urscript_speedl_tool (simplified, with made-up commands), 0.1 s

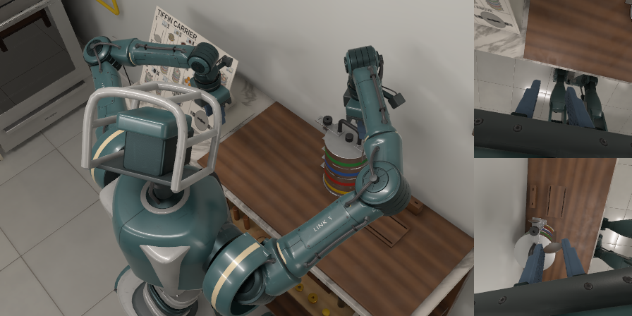R 210 1016 863, 12 99 -6, -47 0 -88, 28. L -170 1094 1012, 1 100 0, 67 0 -74, 40. Base. Camera 1378, -8 78 62, 99 10 0

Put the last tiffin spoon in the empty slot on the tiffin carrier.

right: speedl(in_tool([0.000, 0.000, 0.000, 0.00, 0.00, 0.00]), a=5)
right: rq_move(255)
left: speedl(in_tool([0.000, 0.000, 0.000, 0.00, 0.00, 0.00]), a=5)
left: rq_move(163)
set_base([0.002, 0.150, 0.00])
